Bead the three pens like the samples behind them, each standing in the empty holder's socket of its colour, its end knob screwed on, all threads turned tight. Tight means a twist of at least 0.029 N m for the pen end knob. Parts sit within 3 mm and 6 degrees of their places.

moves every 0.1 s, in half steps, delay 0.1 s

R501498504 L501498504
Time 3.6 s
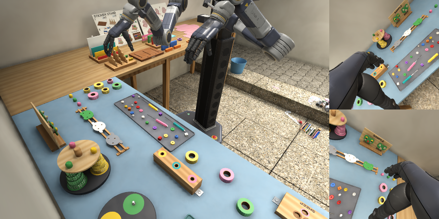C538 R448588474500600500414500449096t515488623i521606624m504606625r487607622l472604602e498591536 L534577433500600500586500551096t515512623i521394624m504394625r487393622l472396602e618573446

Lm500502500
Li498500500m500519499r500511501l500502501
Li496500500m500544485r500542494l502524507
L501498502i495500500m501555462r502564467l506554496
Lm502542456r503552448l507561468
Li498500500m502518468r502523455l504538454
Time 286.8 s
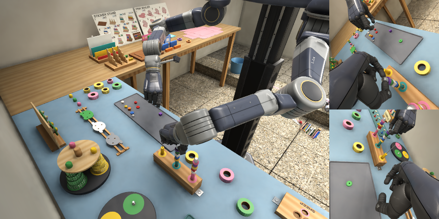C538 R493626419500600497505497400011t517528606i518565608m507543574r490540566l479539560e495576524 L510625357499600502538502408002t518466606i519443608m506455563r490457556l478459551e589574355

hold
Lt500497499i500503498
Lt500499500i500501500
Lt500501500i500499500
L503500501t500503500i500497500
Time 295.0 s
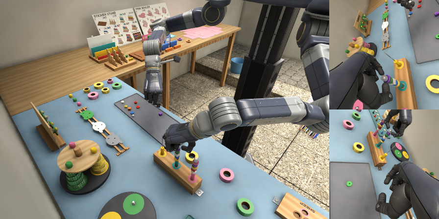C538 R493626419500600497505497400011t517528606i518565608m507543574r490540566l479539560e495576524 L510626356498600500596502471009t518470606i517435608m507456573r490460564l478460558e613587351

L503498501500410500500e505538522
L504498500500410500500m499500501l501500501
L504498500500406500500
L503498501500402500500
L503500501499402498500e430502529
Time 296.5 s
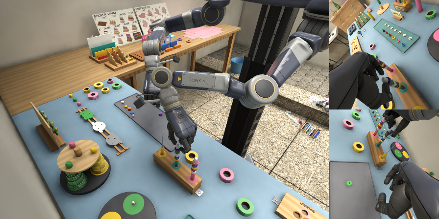C538 R492626419500600497505497400011t517528606i518565608m507543574r490540566l479539560e495576524 L511626357501600498442503582009t518470606i517435608m506457574r490460566l479460559e572582376

hold
L502498499
Lt500498500i501503499
Lt500495500i501505499
Li501505500
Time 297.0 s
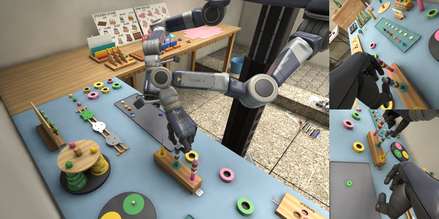C538 R492626419500600497505497400011t517528606i518565608m507543574r490540566l479539560e495576524 L511626357502600498442503581008t518469606i518437608m506457574r490460566l479460559e572582376

Li500505500
Li500505500
L502498499t500503500i500501500
Lt500500499i500502499m500500499r500500499l500500499
Lt500498498i500503498m501500497r500500497l500500497
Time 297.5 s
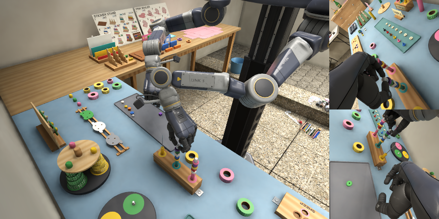C538 R493626419500600497505497400011t517528606i518565608m507543574r490540566l479539560e495576524 L511625357502600498442503581004t518468606i518441608m506457574r490460566l479460559e572582376

Lt501496499i501505498
Lm500500497r500500497
Lt500496499m500500497r500500497l501499498
Li501504498m500500497l501499498
L504500500500502500500t500495498m500500497r500500497l500499498
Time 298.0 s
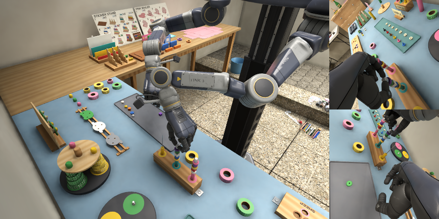C538 R493626419500600497505497400011t517528606i518565608m507543574r490540566l479539560e495576524 L511625357502600498442503581002t518466606i519443608m507457569r490460561l479460555e572582376

L504500498500534500500i500505498m500500497r500500497l500500498
L503500497500574500500m500500497l500500498
L506500498500592500500e576530442
L506502498500596500500m500500497r500499498l500499498
L504502498500596500500e584518447
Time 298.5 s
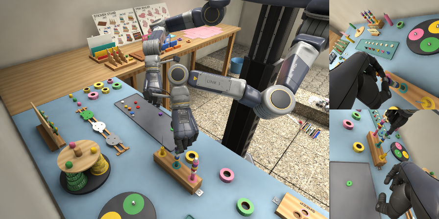C538 R493626419500600497505497400011t517528606i518565608m507543574r490540566l479539560e495576524 L511625356500600497503503600001t518466606i518443608m507457565r490460558l479459552e587588365

L502502499502598499500
L502502499502598499500m500499499r500499499e587508459
L502502499500596500500
L500502500501596502500e571494468
L500502500503596501500m500499500r499498499
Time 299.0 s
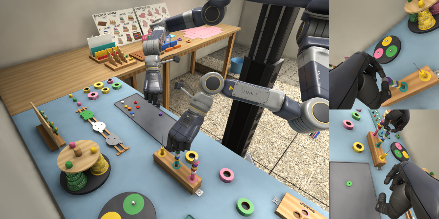C538 R493626419500600497505497400011t517528606i518565608m507543574r490540566l479539560e495576524 L511625356498600498582503557002t518466606i518443608m507456563r490459556l478458551e609590354

L501502497502592499500
L499502498500588500500
L499502498503586501500
L499502498503584501500
L499502498502584499500
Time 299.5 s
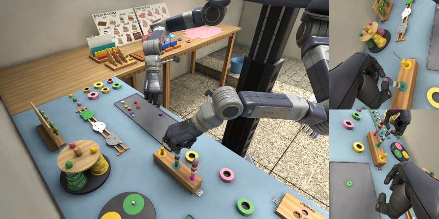C538 R493626419500600497505497400011t517528606i518565608m507543574r490540566l479539560e495576524 L510625356497600500597503475002t518466606i518443608m507455563r490457556l478458551e613584350

L500502500502588499500
L499502503502592499500
L499502503502592499500
L499502503502586499500
L502500504502554499500
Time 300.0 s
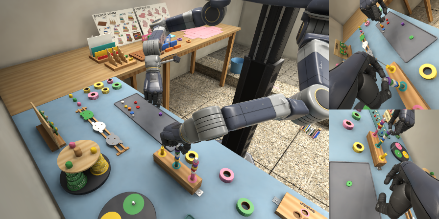C538 R493626419500600497505497400011t517528606i518565608m507543574r490540566l479539560e495576523 L510625356498600502546502411002t518466606i518443608m507455563r490457556l478458551e592575354

hold
L503500503500502500500
Le493490499
hold
hold
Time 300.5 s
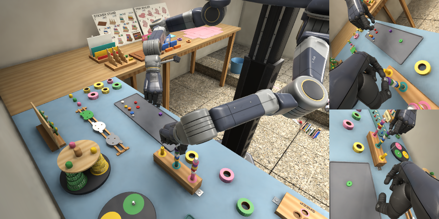C538 R493626419500600497505497400011t517528606i518565608m507543574r490540566l479539560e495576524 L510625357498600502538503408002t518466606i518443608m507455563r490457556l478458551e589573355

Lt500496499i501504498
L503500501t500499499i500502499
Lt500501500i500499500
Lt500502500i500498500
Lt500504501i499497500
Lt500505501i499496500
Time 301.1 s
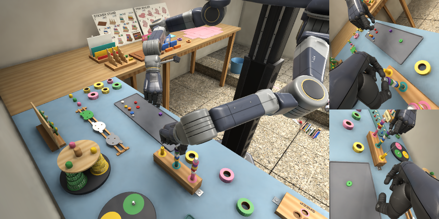C538 R493626419500600497505497400011t517528606i518565608m507543574r490540566l479539560e495576524 L510626357499600502538503408004t518467606i518441608m507455563r490457556l478458551e589573355

Lt500504500i499495500m500501505r500501502l500501503
L503498501t500501500m500502507r500502506
L503498501500496500500m500502508r500501504l501502506
L504500498500466500500m500500506r500501503
L504500498500432500500m500500504r500502504l500500503
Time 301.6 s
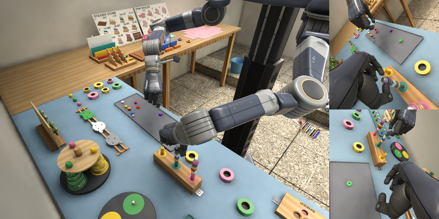C538 R493626419500600497505497400011t517528606i518565608m507543574r490540566l479539560e495576524 L509626357499600502543502410010t518471607i517436608m507457571r490459561l478460556e593575353

L506498500500414500500l500500502
L506496500500408500500l500500502
L505498502501408502500m500500501r500500502
L502498504501412502500e544550516
L501498502501412502500r500499501e522554527
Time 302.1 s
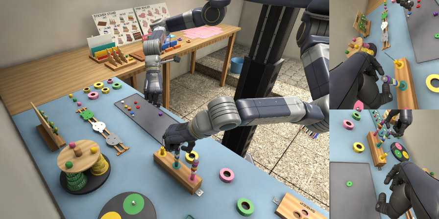C538 R493626419500600497505497400011t517528606i518565608m507543574r490540566l479539560e495576524 L510626356498600500595502470010t518471607i517436608m507457574r490461565l478461559e613587351

L503498501500410500500r500499501
L504498500500410500500
L504500500500406500500
L503500501500404500500
L503498503499402498500e431502527
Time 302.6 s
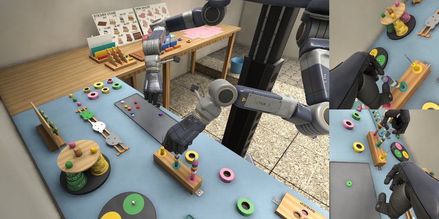C538 R493626419500600497505497400011t517528606i518565608m507543574r490540566l479539560e495576524 L511626356497600499584503554010t518471607i517436608m507457574r490460566l478460559e609595358

L504500500499400498500
L504500500499402498500e413480530
L503500503499402498500
L503498503499402498500e408470545
L504498505501402497500
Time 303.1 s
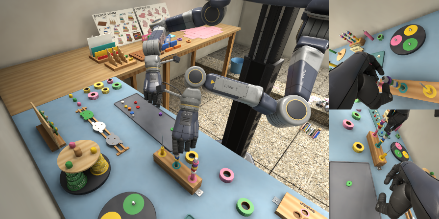C538 R493626419500600497505497400011t517528606i518565608m507543574r490540566l479539560e495576524 L511626356499600498507502600010t518471607i517436608m507457574r490460566l478460559e586591368

L503496503499402498500
L504498505499414498500e429450543
L504498505500452500500
hold
hold
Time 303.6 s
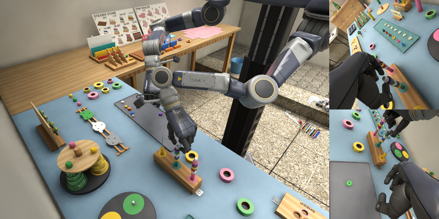C538 R492626419500600497505497400011t517528606i518565608m507543574r490540566l479539560e495576524 L511625357501600498442503581010t518471607i517436608m507457574r490460566l478460559e572583376

L504500498
hold
Lt500495500i501506500
L499498498
Li501506500
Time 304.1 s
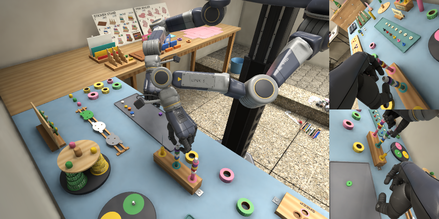C538 R492626419500600497505497400011t517528606i518565608m507543574r490540566l479539560e495576524 L511626357501600498442503582006t518469607i518438608m507457574r490460566l478460559e572582377

Lt500498500i501506500
Lt500502499i500501499
Lt500500499i500502498m500500499r500500499
L502500499500512500500t500497498i500503497m500500497r500500497l501500497
L504500498500550500500
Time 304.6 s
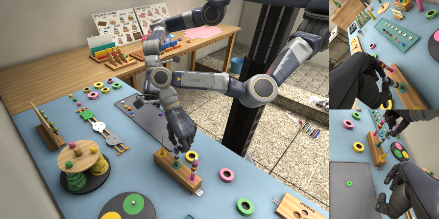C538 R493626419500600497505497400011t517528606i518565608m507543574r490540566l479539560e495576524 L511625357501600498443502582003t517468606i518443608m507457574r490460566l478460559e573583376

L506498498500582500500t501496498i501504499m500500497r500500497e564530447
L506500498500594500500i501505499m500500497r500500497l501499498
L506500500500598500500m500500497l501499498
L504500500500598500500t500496498m500500497r500500497l500500498e585518449
L503502501502596499500m500500497r500500497l500500498
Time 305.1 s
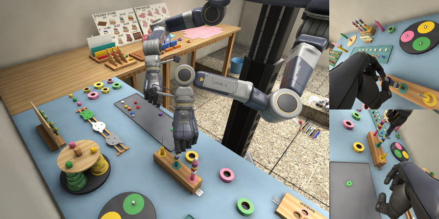C538 R493626419500600497505497400011t517528606i518565608m507543574r490540566l479539560e495576524 L511625356499600497520503598001t518466606i519443608m507457569r490460561l479460555e594590361

L501502502502596499500
L500502500500598500500m500500497r500499497l500499498e577498466
L501502497500598500500
L501502497502594499500
L499502498503590501500m500499498r500499499l500499499
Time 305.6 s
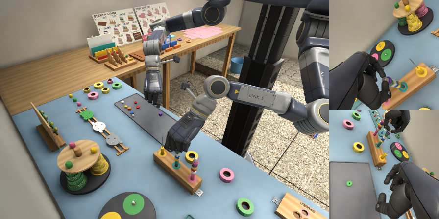C538 R493626419500600497505497400011t517528606i518565608m507543574r490540566l479539560e495576524 L511625356498600498591502542001t518466606i519443608m507457564r490459557l478459552e613589353

L500502500503586501500
L499502498502584499500
L499502498500584500500m500499499r499498499l500500499
L498502501502588499500
L499502503502594499500
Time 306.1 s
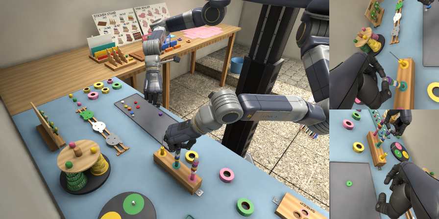C538 R493626419500600497505497400011t517528606i518565608m507543574r490540566l479539560e495576523 L510625356498600500592502461002t518466606i519443608m507455562r490458556l478458551e609583350

L499502503502594499500e412456513
L501502502502592499500
L502500504502572499500
L500500506502536499500
hold
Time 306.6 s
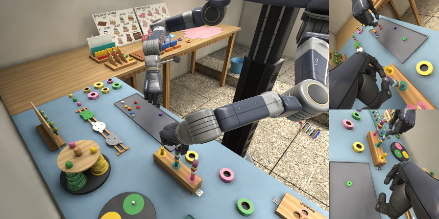C538 R492626419500600497505497400011t517528606i518565608m507543574r490540566l479539560e495576524 L509626357498600502540502408002t518466606i519443608m507455562r489457556l478458551e589574355

L505500502
hold
hold
Lt500497499
Lt500499500i500502499
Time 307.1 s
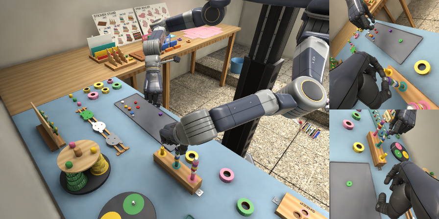C538 R493626419500600497505497400011t517528606i518565608m507543574r490540566l479539560e495576524 L510625357499600502538503408002t518466606i519443608m507455562r489457556l478458551e589573355

Lt500501500i500499500
L503500501t500502500i500498500
Lt500504501i500497500
Lt500505501i499496500
Lt500505501i499494500m500501504r500502504l501501503
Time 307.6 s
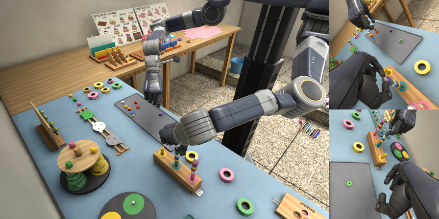C538 R493626419500600497505497400011t517528606i518565608m507543574r490540566l479539560e495576524 L509626357499600502538502408007t518470607i518440608m507455562r489457556l478458551e588573355

Lt500501500m500502507r500501504l500501503
L503498503500498500500m500501508r500502507l501502506
L504500500500470500500m500501507r500500504l500501504
L504500498500434500500m500500505r500500503l500500503e575536473
L506498498500414500500r500500502l500500502
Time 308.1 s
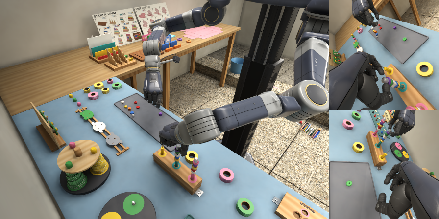C538 R492626419500600497505497400011t517528606i518565608m507543574r490540566l479539560e495576524 L509626356499600502560502420010t518471607i518435608m507457572r490459563l478460557e597578352

L506496500501408502500r500500502
L503496501501408502500
L502498504501412502500m500500501r500500502l501500501e544550516
L502498504500412500500e523556529
L504498500500410500500r500501501
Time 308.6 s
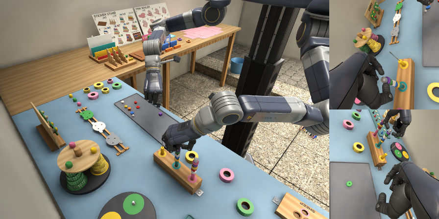C538 R493626419500600497505497400011t517528606i518565608m507543574r490540566l479539560e495576524 L510626356498600500600502493010t518471607i518435608m507457574r490459565l478460559e613590353

L504498498500410500500l500501501
L504500500500408500500
L503500501499404498500
L503500501499402498500l501500500
L504500500497400499500e423494528
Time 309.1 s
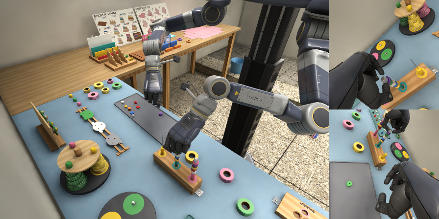C538 R493626419500600497505497400011t517528606i518565608m507543574r490540566l479539560e495576524 L511626356498600499568502573010t518471607i518435608m507457574r490460566l478461560e605596361

L505500502499400498500e414478527
L503498503499402498500
L503498503499402498500e409468542
L503498503499402498500
L503498503499402498500
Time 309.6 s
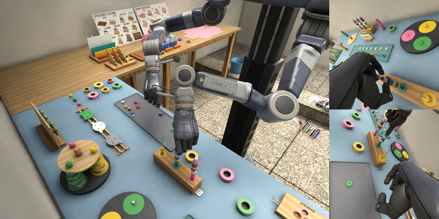C538 R493626419500600497505497400011t517528606i518565608m507543574r490540566l479539560e495576524 L511626356500600498480502598010t518471607i518435608m507457574r490460566l479461559e582589371

L504500505499412498500e426450546
L504498505500448500500
hold
hold
hold
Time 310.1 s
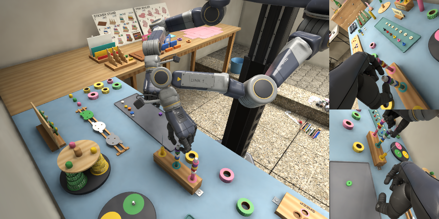C538 R493626419500600497505497400011t517528606i518565608m507543574r490540566l479539560e495576524 L511626357501600498442502581010t518471607i518435608m507457574r490460566l479461559e572583377

hold
Lt500499500i500501500
L500500500t500495500i501506500
L501498497
Li501506500
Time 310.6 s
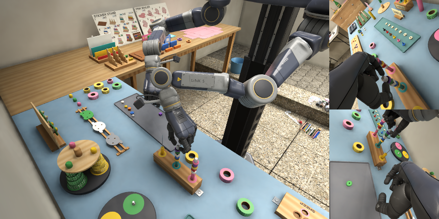C538 R492626419500600497505497400011t517528606i518565608m507543574r490540566l479539560e495576524 L511626357501600498442503582004t518467607i518439608m507457574r490460566l479461559e572583377

Li500506500
Lt500502499i500501499
L502500499500506500500t500500498i500502498m500500499r500500499l500500499
L502500499500542500500t500497497i501503497m500500497r500500497l500500497
L504500498500578500500l501500497e560532451
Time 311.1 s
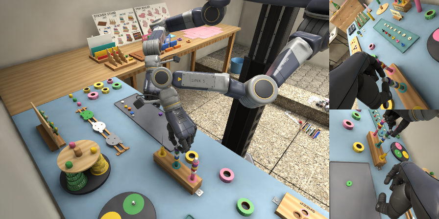C538 R492626419500600497505497400011t517528606i518565608m507543574r490540566l479539560e495576524 L510626357501600498454503589002t518467606i519443607m507457573r490460565l479461558e575585375

L506500498500594500500t500496499i500504499m500500497r500500497
L506500498500596500500m500500497r500500497l501499497
L504500500500596500500m500500497e583518450
L503500501502598499500i501505498m500500497r500500497
L500502500502598499500m500500497r500499497l500500498
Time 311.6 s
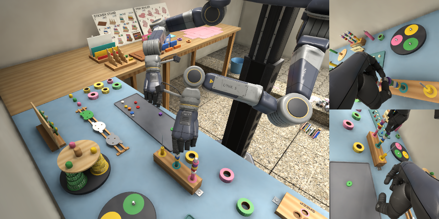C538 R493626419500600497505497400011t517528606i518565608m507543574r490540566l479539560e495576524 L511626356499600498543502590001t518466606i518443608m507457568r490460560l479460554e598591360

L500502500500596500500e577502466
L502502499500596500500m500500497r500499497l500499498
L501502497502596499500
L499502498503592501500e535476475
L499502498503586501500m500499498r500499499l500499499
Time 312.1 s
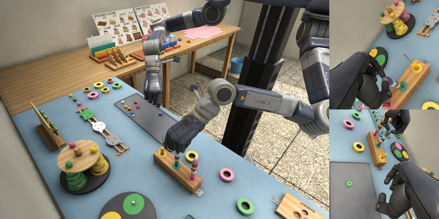C538 R493626419500600497505497400011t517528606i518565608m507543574r490540566l479539560e495576524 L510626356498600499598502521001t518466606i519443608m507457565r490459557l479459552e614589352

L499502498502584499500
L499502498502584499500
L498502501503588501500
L498502501502592499500
L499502503502594499500
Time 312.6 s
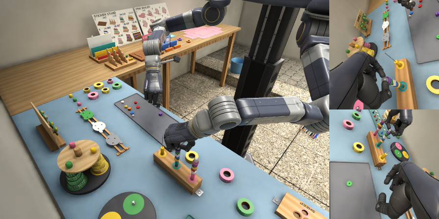C538 R493626419500600497505497400011t517528606i518565608m507543574r490540566l479539560e495576523 L510626356498600501581502441002t518466606i519443608m507456563r490458556l478458551e605582351

L500500504502590499500
L500500504502578499500
L502500504502546499500
hold
hold
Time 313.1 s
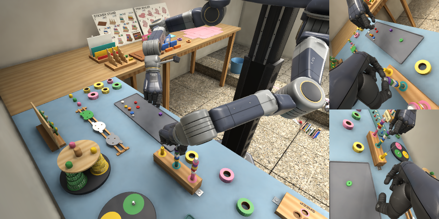C538 R492626419500600497505497400011t517528606i518565608m507543574r490540566l479539560e495576524 L509626356499600502538502408002t518466606i519443608m507456563r490458556l478458551e588574355

Lm500499500r500499499
Lt500499499i500502499r500499500
L502500504t500501500i500499500m500501500r500501500
Lt500502500i500498500m500501500r500501500
Lt500503500i500497500
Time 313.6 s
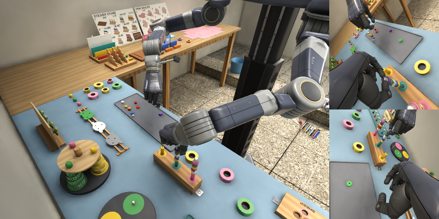C538 R493626419500600497505497400011t517528606i518565608m507543574r490540566l479539560e495576524 L509626357499600502538502408003t518467606i518442608m507456563r490458556l478458551e588574356

Lt500505502i500496500
Lt500504500
Lt499501500i499496500m500501505r500501504l500501501
Lm500501507l501502505
L504498500500478500500m500501507r500501507l500501504e525508487
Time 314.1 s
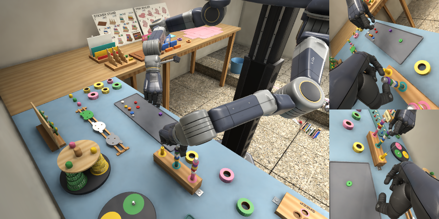C538 R493626419500600497505497400011t517528606i518565608m507543574r490540566l479539560e495576524 L509626357499600502538502408009t518471606i518436608m507457567r490459559l478459553e588574356

L504498498500444500500m499500506l500501503
L506498498500420500500m499499504r500500504l501502503
L506498500501408502500m500499503l501502503e587540481
L504498500499406503500r500500502
L503498503501410502500m500500501e551540507
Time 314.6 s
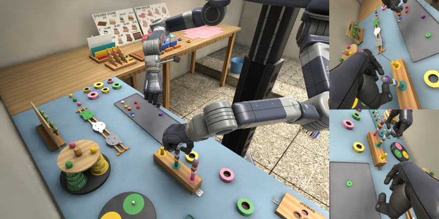C538 R493626419500600497505497400011t517528606i518565608m507543574r490540566l479539560e495576524 L510626356498600500590502457009t517470606i518435608m506456574r490460565l479462558e610583350

L502498504501414502500l500499501
L501498502500416500500
L503498501500416500500
L504498500500410500500l500500501
L504498500500404500500
